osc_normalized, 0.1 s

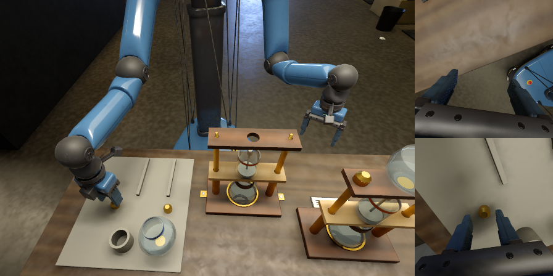R 631 -412 51, -1 0 -100, 45 89 0, 44. L 521 300 79, 9 0 -100, -71 -70 -6, 94. Base. Camera 983 -155 648, -67 9 -74, 15 99 -2

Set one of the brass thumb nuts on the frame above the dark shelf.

[0.003, 0.000, -0.027, 0.000, 0.000, 0.000, 0.06, 0.000, 0.000, 0.000, 0.000, 0.000, 0.000, -1.00, 0.000, 0.000, 0.000]
